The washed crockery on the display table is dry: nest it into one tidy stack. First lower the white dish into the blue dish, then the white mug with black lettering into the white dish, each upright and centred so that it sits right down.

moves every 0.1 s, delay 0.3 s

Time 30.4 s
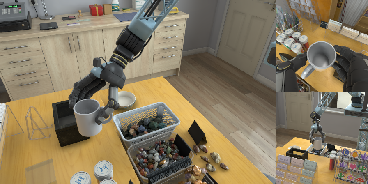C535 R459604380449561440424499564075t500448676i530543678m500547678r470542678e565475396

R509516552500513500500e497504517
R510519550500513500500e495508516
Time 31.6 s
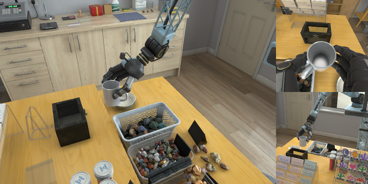C535 R470628445426561471463500593075t500448676i530543678m500547678r470542678e560485421

R509525548500511500500
R509525547500512500500
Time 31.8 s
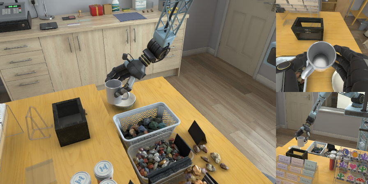C535 R472634456425561476469500595075t500448676i530543678m500547678r470542678e559490425

R508526546500512500500
R508526542500513500500e496526513
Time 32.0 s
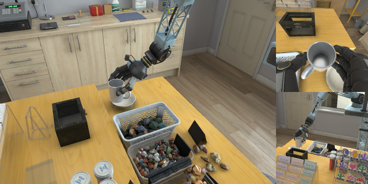C535 R474639466423562482477499597075t500448676i530543678m500547678r470542678e558495430

R507524537500513500500
R505519525501511500500
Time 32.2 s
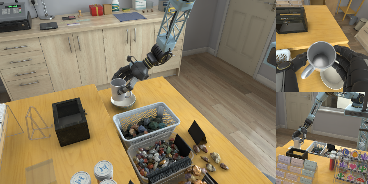C535 R476645476422562488485499599075t500448676i530543678m500547678r470542678e557500435

R503512514501507500500
R502505505500504500500
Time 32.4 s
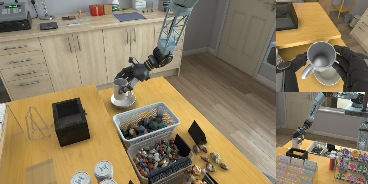C535 R478651485421562495494500600075t500448676i530543678m500547678r470542678e557506438

hold
hold
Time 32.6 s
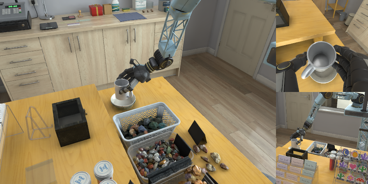C535 R478655491421562501501499600075t500448676i530543678m500547678r470542678e556510440

hold
hold
